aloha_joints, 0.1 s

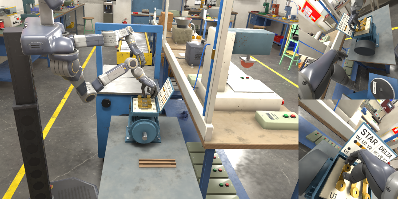R joints -53 46 42 82 -47 -82 24, 567 -39 994, -1 1 -100, 94 -33 -1, 28, tips 15 25 124, 24 68 125, 6 69 125, -10 41 58, -22 41 53. L joints -3 95 95 51 -63 -106 -113, 593 300 1093, 0 0 -100, -34 94 0, 96, tips 15 12 123, 21 -106 124, 4 -106 125, -13 -107 122, -28 -104 102. Torso joints 659. Base. Camera 10 -1350 1631, 36 83 -42, 93 -37 5
[-0.052, 1.657, 1.653, 0.889, -1.104, -1.844, -1.975, 1.00, 0.015, 0.012, 0.123, 0.021, -0.106, 0.124, 0.004, -0.106, 0.125, -0.013, -0.107, 0.122, -0.028, -0.104, 0.102, -0.934, 0.800, 0.728, 1.427, -0.822, -1.435, 0.414, 0.29, 0.015, 0.025, 0.124, 0.024, 0.068, 0.125, 0.006, 0.069, 0.125, -0.010, 0.041, 0.058, -0.022, 0.041, 0.053, 0.659, 0.000, 0.000, 0.000]

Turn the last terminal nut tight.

[-0.051, 1.656, 1.654, 0.888, -1.104, -1.843, -1.975, 1.00, 0.015, 0.012, 0.123, 0.021, -0.106, 0.124, 0.004, -0.106, 0.125, -0.013, -0.107, 0.122, -0.028, -0.104, 0.102, -0.849, 0.754, 0.757, 1.518, -0.442, -1.419, -0.169, 0.31, 0.015, 0.025, 0.124, 0.024, 0.069, 0.125, 0.006, 0.069, 0.125, -0.010, 0.041, 0.062, -0.022, 0.041, 0.056, 0.660, 0.000, 0.000, 0.000]
